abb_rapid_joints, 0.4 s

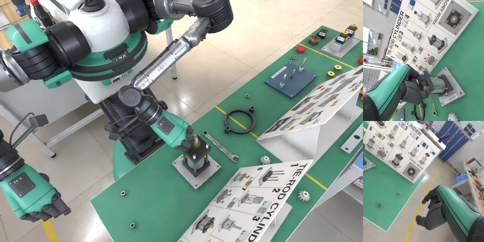R joints 112 102 -92 129 81 -67 25, 417 -365 210, -2 0 -100, 100 8 -2, 21, tips 15 22 124, 15 72 125, 6 43 74, -10 40 67, -22 39 60. L joints 113 6 -106 100 67 -97 89, 463 -28 151, -1 38 -93, -100 -6 -1, 2, tips 15 -35 124, 16 -61 125, 7 -43 74, -10 -40 66, -21 -39 60. Torso joints 235. Base. Camera 756 -223 733, -50 34 -80, 65 76 -8
T_ROB_R: MoveAbsJ [111.6,101.9,-92.1,129.2,80.7,-67.4,24.8], vmax, fine, tool0;
T_ROB_R: g_MoveTo 21.0;
T_ROB_R: Set_thumb [14.8,21.7,124.3];
T_ROB_R: Set_index [15.0,72.1,125.5];
T_ROB_R: Set_middle [6.4,43.4,74.3];
T_ROB_R: Set_ring [-9.8,40.1,66.5];
T_ROB_R: Set_little [-21.7,38.7,59.9];
T_ROB_L: MoveAbsJ [113.0,6.0,-105.8,100.4,66.7,-97.1,89.4], vmax, fine, tool0;
T_ROB_L: g_MoveTo 2.4;
T_ROB_L: Set_thumb [15.2,-34.7,124.2];
T_ROB_L: Set_index [15.9,-60.7,125.0];
T_ROB_L: Set_middle [6.7,-43.4,74.0];
T_ROB_L: Set_ring [-9.6,-40.0,65.8];
T_ROB_L: Set_little [-21.5,-39.3,59.6];
Set_torso [235.2];
Set_base [0.0,0.0,0.0];

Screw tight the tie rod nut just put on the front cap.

T_ROB_R: MoveAbsJ [111.7,101.8,-91.9,129.1,80.9,-67.7,24.7], vmax, fine, tool0;
T_ROB_R: g_MoveTo 21.2;
T_ROB_R: Set_thumb [14.7,21.5,124.3];
T_ROB_R: Set_index [14.5,72.0,125.7];
T_ROB_R: Set_middle [6.4,44.1,74.4];
T_ROB_R: Set_ring [-9.8,40.2,66.6];
T_ROB_R: Set_little [-21.2,38.6,59.2];
T_ROB_L: MoveAbsJ [116.4,20.3,-108.5,116.1,56.3,-72.5,63.6], vmax, fine, tool0;
T_ROB_L: g_MoveTo 0.0;
T_ROB_L: Set_thumb [16.2,-47.4,120.1];
T_ROB_L: Set_index [17.1,-48.5,121.0];
T_ROB_L: Set_middle [6.7,-43.5,68.9];
T_ROB_L: Set_ring [-9.6,-40.2,60.8];
T_ROB_L: Set_little [-20.4,-39.9,55.8];
Set_torso [233.9];
Set_base [0.0,0.1,0.0];
